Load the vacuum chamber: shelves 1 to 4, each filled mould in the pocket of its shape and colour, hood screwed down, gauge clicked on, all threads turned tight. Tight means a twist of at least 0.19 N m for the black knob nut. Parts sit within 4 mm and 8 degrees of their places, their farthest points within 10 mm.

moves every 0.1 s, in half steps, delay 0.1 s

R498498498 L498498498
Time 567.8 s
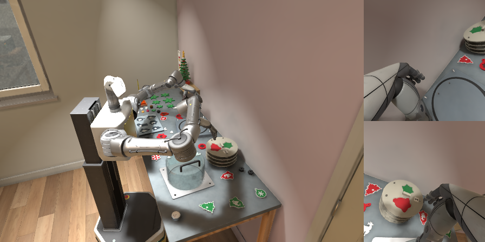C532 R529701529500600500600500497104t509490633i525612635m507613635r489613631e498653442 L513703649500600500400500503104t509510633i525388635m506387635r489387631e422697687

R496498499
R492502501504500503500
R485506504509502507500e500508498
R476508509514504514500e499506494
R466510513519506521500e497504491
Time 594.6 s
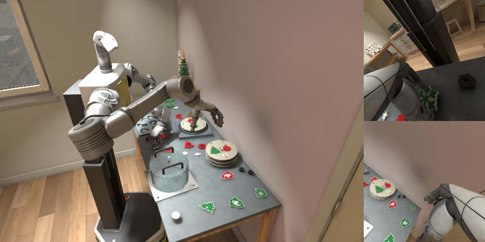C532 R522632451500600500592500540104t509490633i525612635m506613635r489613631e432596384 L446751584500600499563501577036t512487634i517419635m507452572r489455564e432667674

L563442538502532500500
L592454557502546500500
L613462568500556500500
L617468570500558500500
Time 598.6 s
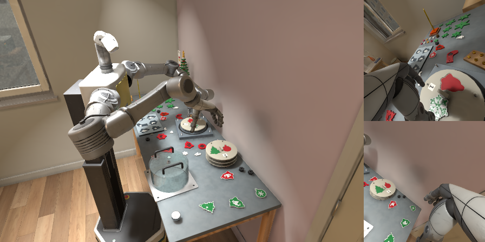C532 R522632451500600500592500540104t509490633i525612635m506613635r489613631e432596384 L519721629501600500593499464042t512490634i517409636m507453580r489457571e477638661

L498362502e505396509
Re504496501 L498362502e499400506
L500362500e496400501
L498366502e494404497
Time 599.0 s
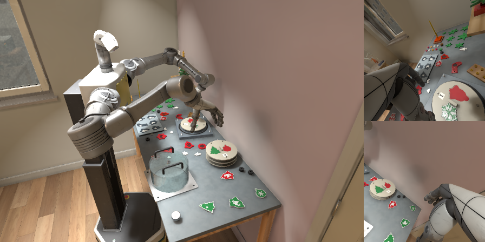C532 R522632451500600500592500540104t509490633i525612635m506613635r489613631e431595384 L519693629501600500593499464042t512490634i517409636m507453580r489457571e477616665

L498360500e493404493
L498360500e490402488
L498362502e489400482
L498362502e485400478
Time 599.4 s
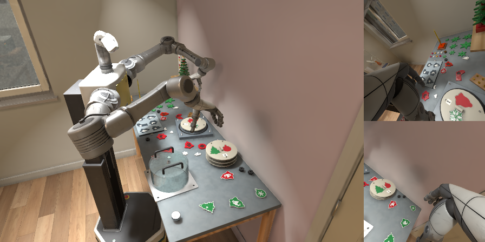C532 R522632451500600500592500540104t509490633i525612635m506613635r489613631e431596384 L519662629501600500593499464042t512490634i517409636m507453580r489457571e473591664

L498360500e484404473
L498364500e483402465
L498364500e479386452
L498374500e477382440
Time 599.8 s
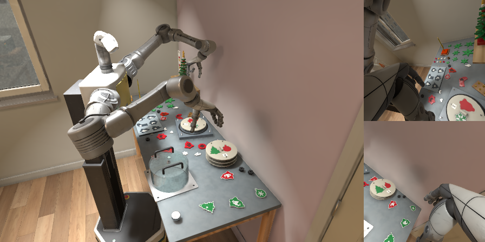C532 R522632451500600500592500540104t509490633i525612635m506613635r489613631e431596384 L519635629501600499593499464042t512490634i517409636m507453580r489457571e468570658

L498388500e477394436
L496418501e484424445
L498448502e492450460
L498478502e500476476
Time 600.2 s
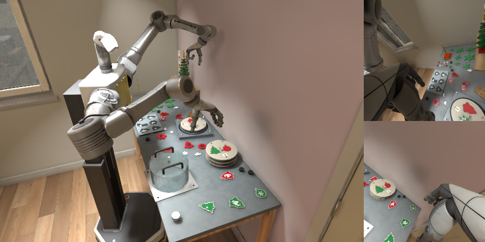C532 R522632451500600500592500540104t509490633i525612635m506613635r489613631e432596384 L519618629500600499593499464042t512490634i517409636m507453580r489457571e464555650

L499492504
hold
hold
L496500499
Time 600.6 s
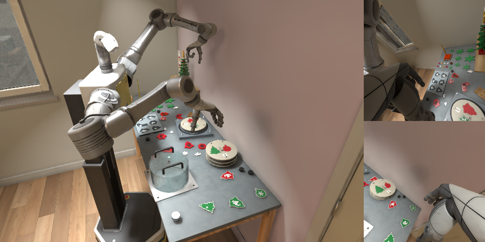C532 R523632451500600500592500540104t509490633i525612635m506613635r489613631e432596384 L519616629500600500593500464042t512490634i517409636m507453580r489457571e463552647

hold
L496500499
L496500499
hold
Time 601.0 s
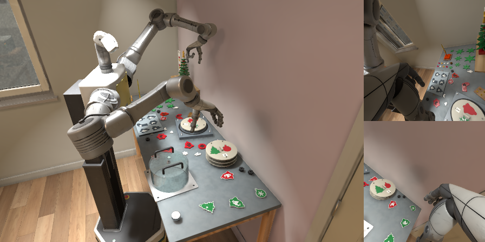C532 R522632451500600500592500540104t509490633i525612635m506613635r489613631e431596384 L519616629500600500593500464042t512490634i517409636m507453580r489457571e463552647

L496500501
hold
hold
B499502501
B497509505
